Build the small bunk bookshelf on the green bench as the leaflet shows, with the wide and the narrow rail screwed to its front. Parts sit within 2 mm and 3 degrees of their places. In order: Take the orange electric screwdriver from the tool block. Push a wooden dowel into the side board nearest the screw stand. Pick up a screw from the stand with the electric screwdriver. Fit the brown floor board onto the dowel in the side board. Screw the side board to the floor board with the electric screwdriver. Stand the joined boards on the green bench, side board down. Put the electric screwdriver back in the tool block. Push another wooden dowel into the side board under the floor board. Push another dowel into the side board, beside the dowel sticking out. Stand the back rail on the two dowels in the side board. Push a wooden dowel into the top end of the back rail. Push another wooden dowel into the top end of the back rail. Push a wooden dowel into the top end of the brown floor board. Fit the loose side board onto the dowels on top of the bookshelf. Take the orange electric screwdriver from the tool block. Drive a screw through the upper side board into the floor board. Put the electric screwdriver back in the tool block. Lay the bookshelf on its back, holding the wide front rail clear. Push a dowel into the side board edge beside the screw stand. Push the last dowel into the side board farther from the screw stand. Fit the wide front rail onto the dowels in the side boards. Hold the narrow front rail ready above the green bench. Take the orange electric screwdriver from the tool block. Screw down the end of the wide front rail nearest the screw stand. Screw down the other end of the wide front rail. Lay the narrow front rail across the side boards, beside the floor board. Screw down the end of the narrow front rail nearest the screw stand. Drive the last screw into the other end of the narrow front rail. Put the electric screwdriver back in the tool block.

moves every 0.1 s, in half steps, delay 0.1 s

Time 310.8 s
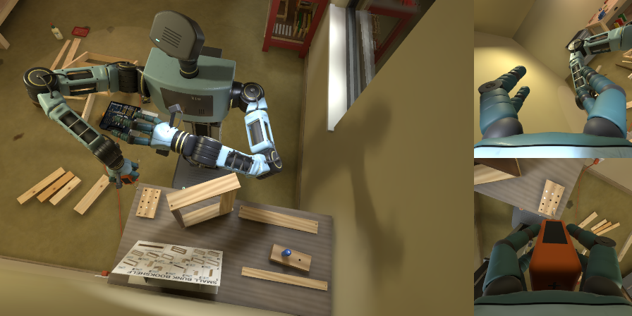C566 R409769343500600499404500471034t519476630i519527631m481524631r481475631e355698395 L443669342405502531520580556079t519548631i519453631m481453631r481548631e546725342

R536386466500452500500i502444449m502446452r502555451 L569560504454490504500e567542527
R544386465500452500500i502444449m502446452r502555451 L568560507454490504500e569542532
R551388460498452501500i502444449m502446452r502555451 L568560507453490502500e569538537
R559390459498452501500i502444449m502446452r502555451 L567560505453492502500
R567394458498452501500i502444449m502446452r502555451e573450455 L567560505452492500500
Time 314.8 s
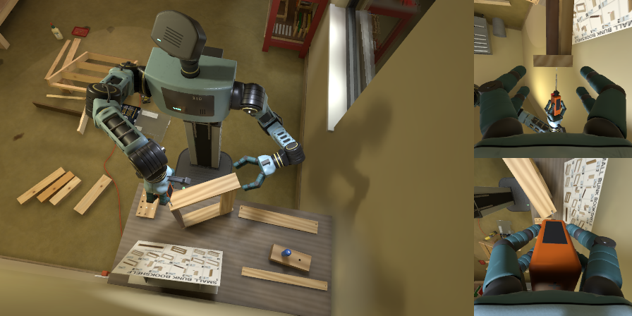C566 R458710312499600498485498401034t519476630i519526631m481524631r481475631e413681370 L523755340412534467535500406079t519548631i519453631m481452631r481548631e560782419

Ri502444448m503446452r502555450 L494498502
R494496507i502444448m503446452r502555450
Ri502444448m503446452r502555450 L497498503
Ri502444448m503446452r503555450
Ri502444448m503446452r503555450
Ri502444448m503446452r503555450
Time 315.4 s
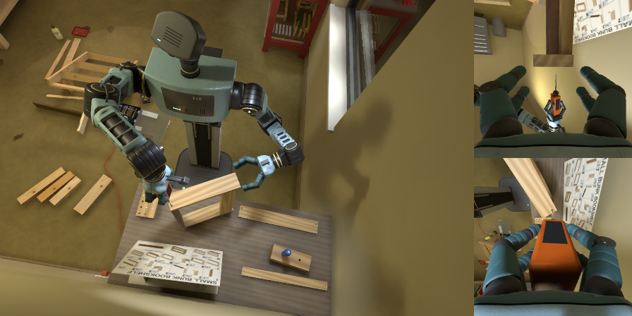C566 R458710312500600498485498401034t519476630i519526631m481524631r481475631e412680370 L522755340412534467535500406079t519548631i519453631m481452631r481548631e559782419

R498500505i502444448m503446452r503555450 L494500500
R498508505i502444448m503446452r503555450 L481504497
R496514506i502444448m503446452r503555450 L468508491
R496516506i502444448m503446452r503555450 L461512490
R496518506i502444448m503446452r503555450 L461512488
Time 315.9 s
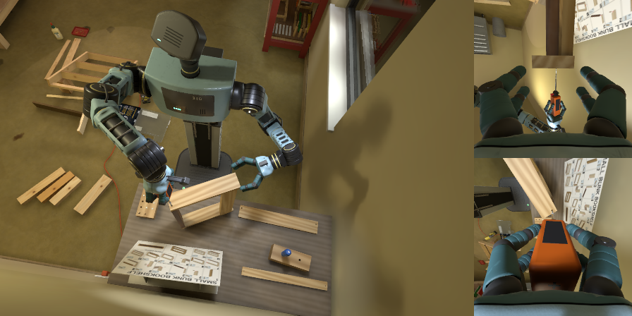C566 R458712312499600498485498401034t519476630i519526631m481524631r481475631e411681370 L519756339412534467535500406079t519548631i519453631m481452631r481548631e559782418

R498518505i502444448m503446452r503555450 L461512488
R498516505i502444448m503446452r503555450 L466510490
Ri502444448m503446452r503555450 L477506496
Ri502444448m503446452r503555450 L489502500
Ri502444448m503446452r503555450
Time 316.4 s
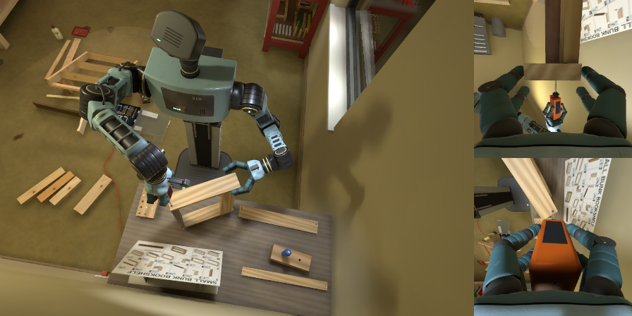C566 R458715312499600498485498401034t519476630i519526631m481524631r481475631e409681369 L512758336412534467535500406079t519548631i519453631m481452631r481548631e557783417

Rt498538479i502444448m503446452r503555450
Ri502444448m503446452r503555450
R497498503i502444449m503446453r503554451 Lt500496500i500503500m500504500r500496500
R497506503i502444449m503446453r503554451 Lt500497500i500504500r500495500
R497514503t500538480i502444449m503446453r503555451 Lt500482499i500527498m500527498r500473498
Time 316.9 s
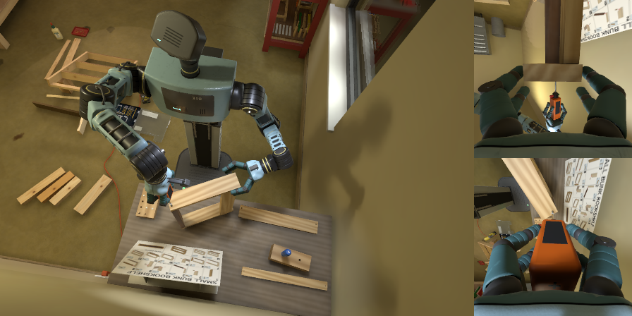C566 R458716312500600498485498401034t518476630i519526631m481524631r481475631e409682369 L512758336412534467535500406075t519545631i519454631m481455631r481545631e557783417

R497520503i502444449m503446453r503555451 Lt500495500i500505500m500505500r500494500
R497520503i502444449m503446453r503555451 Lt500496500i500500499m500503500r500498500
R498518505i502444448m503446452r503555450 Lt500498500i500501499
R498514505i502444448m503446452r503555450 Lt500497500i500503500
Ri502444449m503446453r503554451 Lt500496500i500506500m500506500r500493500
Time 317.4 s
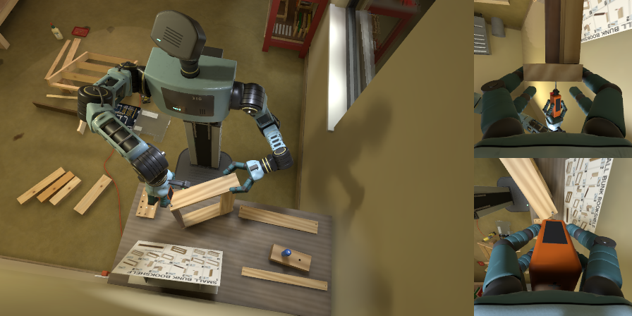C566 R457719313500600498485498401034t519476630i519526631m481524630r481475631e407682369 L512758336412534467535500406061t519539631i519461631m481464631r481536631e557783417

Ri502445449m503446453r503555451 Lt500489499i500515499m500517498r500483498
R497512499i502445449m503446453r503554451 Lt500483497i500524496m500525494r500475494
Ri502445449m503446453r503554451 Lt500487498i500518497m500515496r500485496
Ri502445449m503446453r503554450 Lt500491499i500512499m500501500r500499500
Ri502445449m503446453r503554451 Lt500494500i500509500m500491503r500509503
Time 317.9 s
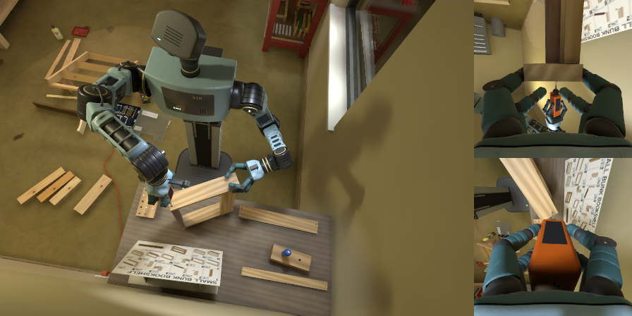C566 R458719313500600498485498401034t519476630i519526631m481524630r481475631e407683368 L512758336412534467535500406058t519537631i519463631m481483628r481516627e557783417

Ri502445449m503446453r503554451 Lt500496500i500506500m500489503r500511503
Rt498538479i502445449m503446453r503554451 Lt500497500i500505500m500490502r500510502
Ri502445449m503446453r503554451 L498500501t500497500i500503500m500492501r500507501
Ri502445449m503446453r503554451 Lt500498500i500502500r500505501
Ri502445450m503446453r503555451 Lm500496500r500504500
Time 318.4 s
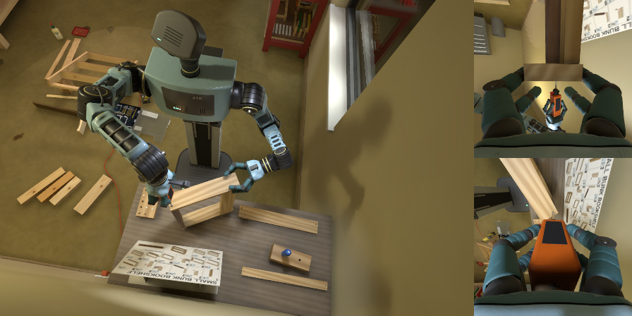C566 R458719313500600498485498401034t518476630i519526631m481524630r481475631e407683368 L513758336412534467535500406060t519538631i519462631m481471631r481529631e557783417

Rt500538480i502445450m503446453r503555451 Li500502500m500497500r500503500
Ri502445450m503446453r503555451 Lt500499500r500503500
Ri502445450m503446453r503555451 Li500502500m500498500
Ri502445450m503446453r503554451
Ri502445450m503446453r503554451 Li500501500
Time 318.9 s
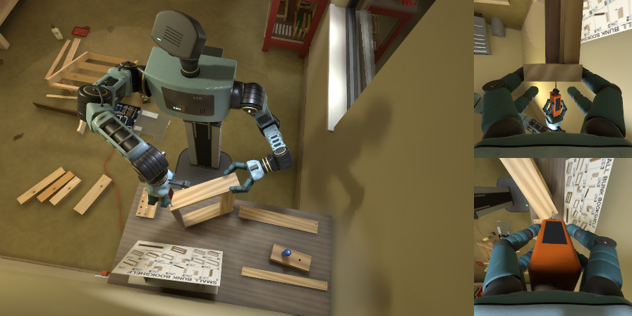C566 R458720313500600498485498401034t519476630i519526631m481524630r481475631e407683368 L513758336412534467535500406061t519538631i519461631m481467631r481533631e557783417

Ri502445450m503446453r503554451 Lm500499500
R496512502i502445450m503446453r503554451 Lr500501500
R497518503i502445450m503446453r503554451
R497522503i502445450m503446453r503554451 Li500503500
R498524501t499540475i500444454m500446455r500555454 Lt500497500i500504500m500502500r500498500
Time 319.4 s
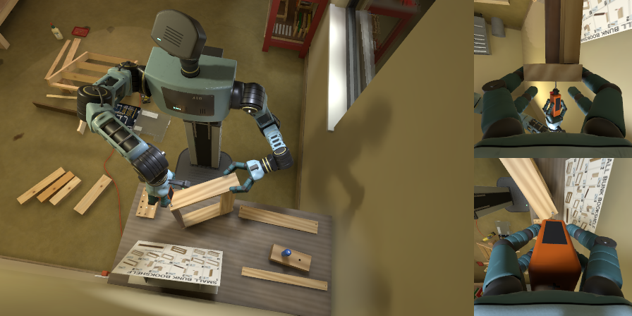C566 R457720313500600497485497401034t519476630i519526630m481524630r481475631e406683368 L513758337412534467535500406061t519539631i519461631m481467631r481533631e557783417

R497526499 Lt500495500i500507500m500505500r500495500
Lt500493499i500508499m500507499r500493499
R497526497 Lt500495499i500505499m500504499r500496499
R498526496 Lt500496500i500503499m500499500r500500499
R499528498 Lt500497500i500502499r500503500
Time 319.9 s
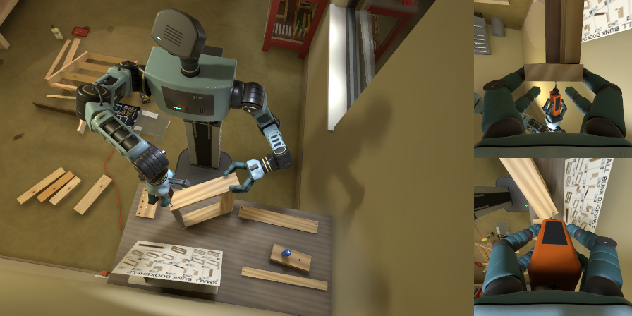C566 R457720313500600497485497401034t519477630i519527630m481524630r481475631e406683368 L512758337412534467535500406060t519539631i519462631m481472630r481528630e557783417

Li500502500m500496501r500504501
Lt500498500i500501500
R497526497 Lm500497500
R497526497 Li500501500r500502500
R497528497
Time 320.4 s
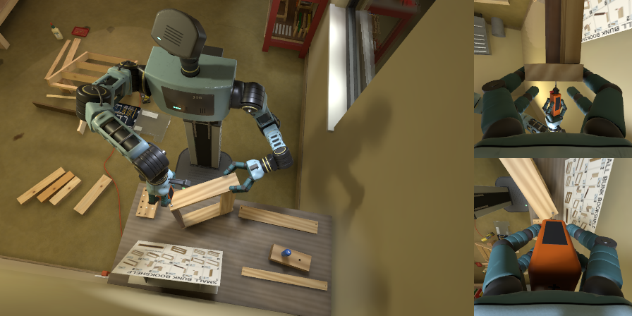C566 R457721313500600497486497401034t519477630i519527630m481524630r481475631e406683368 L513758337412534467535500406061t519539631i519462631m481468631r481532631e557783417

Lm500499500
hold
R499528498 Lt500496500i500503500m500502500r500498500
Lt500494500i500505500m500504500r500496500
Lr500495500
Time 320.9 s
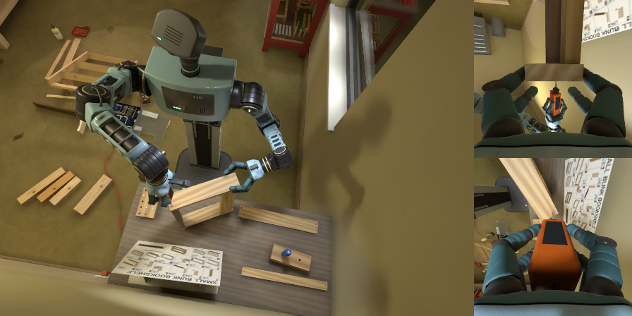C566 R457721313500600497486497401034t519477630i519527630m481524630r481475631e405683368 L513758337412534467535500406061t519539631i519462631m481467631r481532631e557783417

R498528496 Lt500496500i500504500m500502500r500498500
Lt500497500i500502500m500499500r500501500
Lm500498500r500502500
Lt500498500i500501500r500503500
R497528497 Lm500498500
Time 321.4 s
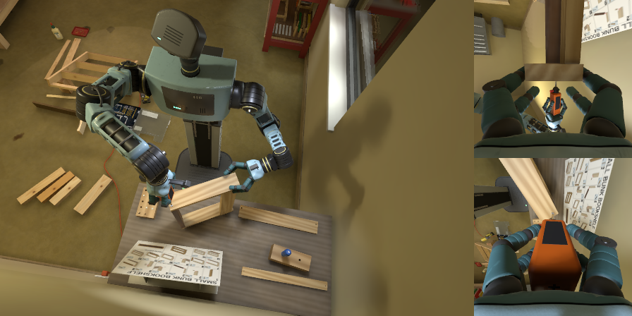C566 R457722313500600497486497401034t519477630i519526630m481524630r481475631e405684368 L513758337412534467535500406061t519539631i519462631m481469631r481531631e557783417

Lm500498500r500502500
hold
R499528498 Lt500498500i500501500
Lt500496500i500502500m500501500r500499500
Lt500494500i500504500m500504500r500497500
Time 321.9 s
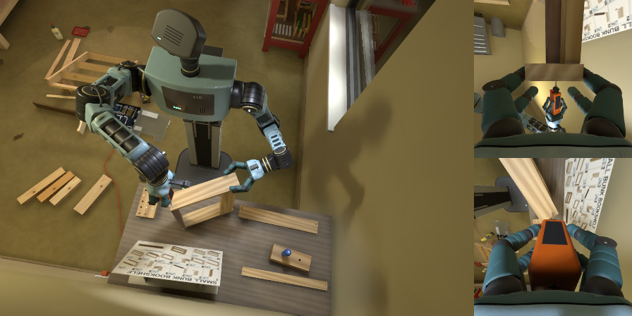C566 R457722313500600497486497401034t519476630i519526630m481524630r481475631e405684368 L513758337412534467535500406061t519539631i519462631m481467631r481533631e557783417

R497528497 Li500506500m500505500r500495500
Lt500495500i500505500m500503500r500497500
Lt500496500i500503500m500499500r500500499
Lt500497500i500502500r500502500
R498528496 Li500501500m500497500r500503500
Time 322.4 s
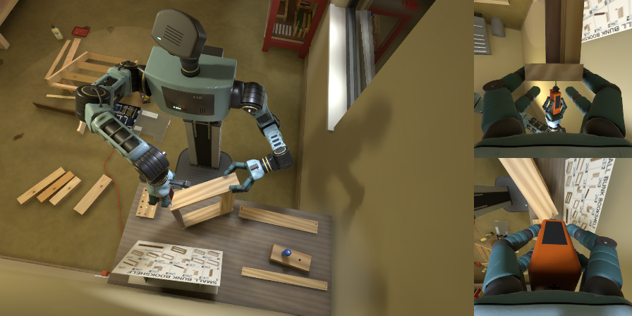C566 R457722313500600497486497401034t519476630i519526630m481524630r481475631e405684368 L513758337412534467535500406060t519539631i519462631m481470631r481530630e557783417

Lt500498500m500497500
Lr500502500
R497528499 Lr500502500
Lr500501500
R497528497 Lt500494500i500504500m500503500r500497500
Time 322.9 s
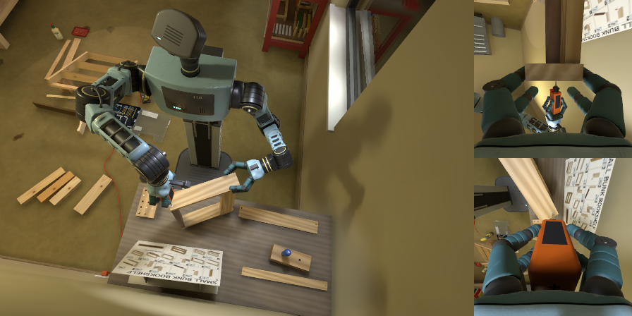C566 R457723313500600497486497401034t519476630i519526630m481524630r481475631e405684368 L513758337412534467535500406061t519539631i519462631m481467631r481532631e557783417

R498528496 Lt500492499i500507499m500506499r500494499
Li500508499m500506499r500494499
Lt500495500i500505500m500502500r500498500
Lt500496500i500503500m500498501r500502501
R497528497 Lt500497500i500502500m500496501r500504501
R497530497 Li500501500
Lt500498500m500497500r500503500
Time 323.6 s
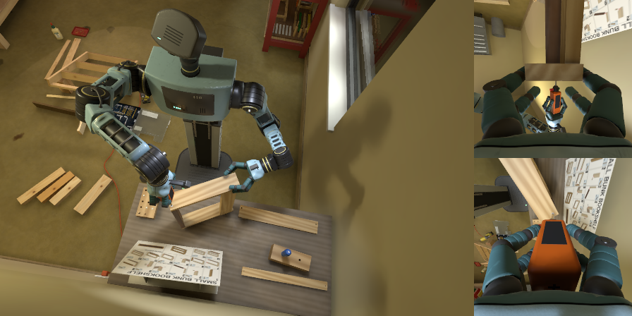C566 R457723313500600497487497401034t519476630i519526630m481525630r481475630e405684368 L513758337412534467535500406060t519539631i519462631m481470631r481530631e557783417

R498528496 Li500501500
Lm500498500r500502500
R498530496 Lt500496500i500502500m500500499r500501500
Lt500493499i500506499m500505499r500495499
Lt500491499i500509499m500508499r500492499
Lt500493499i500507499m500506499r500494499
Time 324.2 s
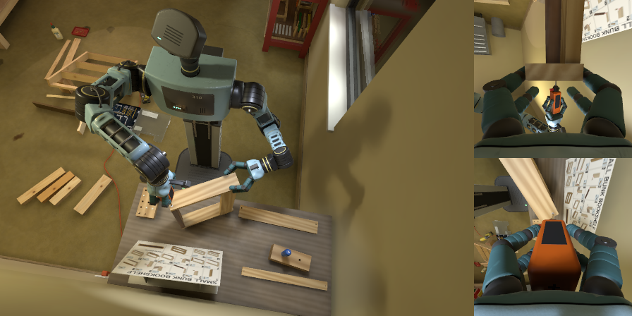C566 R457723313500600496487496401034t519476630i519526630m481525630r481475630e405684368 L513758337412534467535500406059t519539631i519463631m481473630r481527630e557783417

Lt500495500i500504500m500501500r500499500
Lt500496500i500503500m500497501r500503501
Lt500497500i500502500m500495501r500505501
Li500501500m500495501
Lt500497500r500504500
Li500501500m500497500
R498516494504506500500 Lt500499500i500501500m500499500r500501500
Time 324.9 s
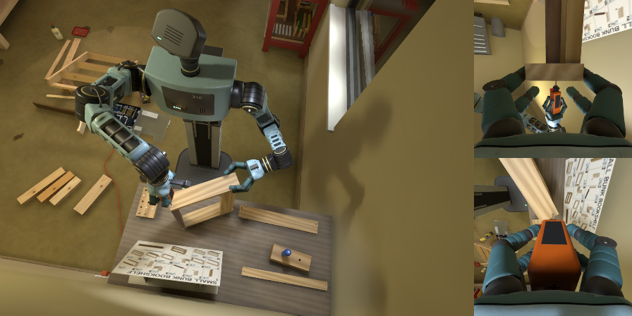C566 R457723313500600496487496401034t519476630i519526630m481525630r481475630e405684368 L513758337412534467535500406061t519540631i519462631m481468631r481532631e557783417

R499494492506506500500 Lt500499500i500501500m500501500r500498500
R498470490507506501500 Lt500502500i500498500m500499500r500501500
R499448492504506500500 Lt500504500i500496500m500497500r500503500
R500442500503506501500 L512494508t500511500i500490500m500485500r500516500
R501460508 L538482524i500485500m500483500r500518500
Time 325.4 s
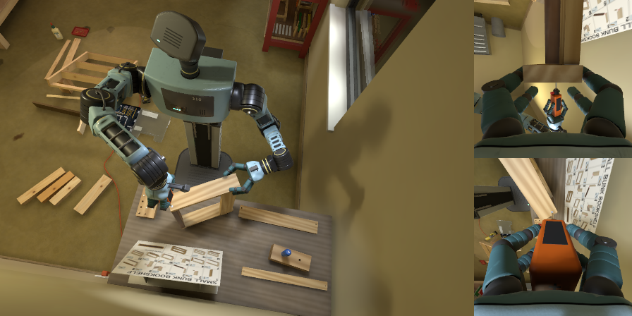C566 R457717311499600500484500401034t519477629i519527631m481524630r481475631e410683368 L513758336412534467535500406071t519545631i519458631m481464631r481536631e558783417

R499482509 L560474532t500505500i500489500r500514500
L571472532i500497500
L559476523
L534486514
L512494508
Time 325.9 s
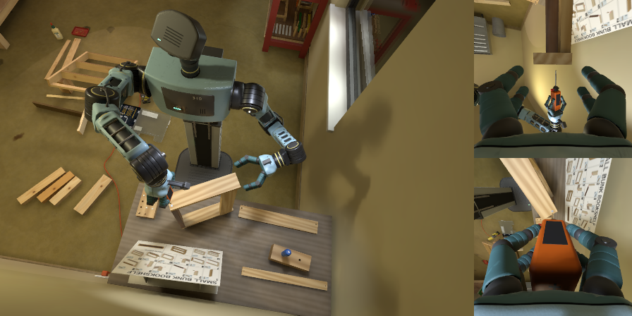C566 R458715311499600500483500402034t519477629i519527631m481524630r481475631e412683368 L525753341412534467535500406084t519550631i519449631m481451631r481550631e561781418

hold
hold
hold
R498498505
hold
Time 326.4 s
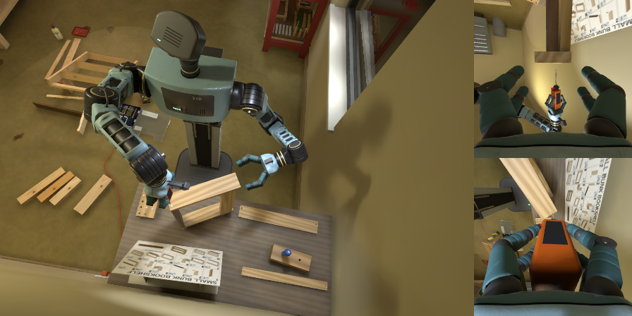C566 R458715311499600500483500402034t519477629i519527631m481524630r481475631e412683368 L526753341412534467535500406084t519550631i519449631m481451631r481550631e561781418

L499500503
L499500503
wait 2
R474514500500510500500
R450532494500520500500
R420550489499532498500
R404562487499540498500
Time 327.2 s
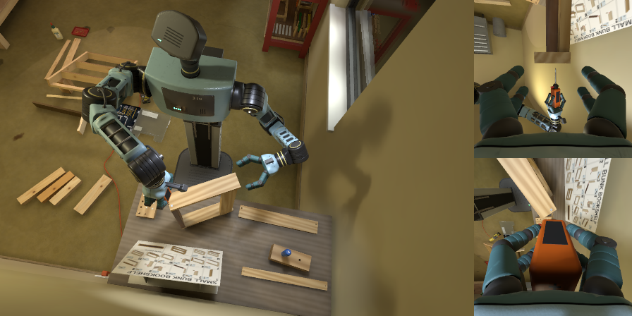C566 R453719310499600500476500403034t519477629i519527631m481524630r481475631e405684368 L526753341412534467535500406084t519550631i519449631m481451631r481550631e561781418

R394566485500544500500
R393570485500546500500e426520509
R395570486500546500500
R397568486500546500500
R395568486500546500500
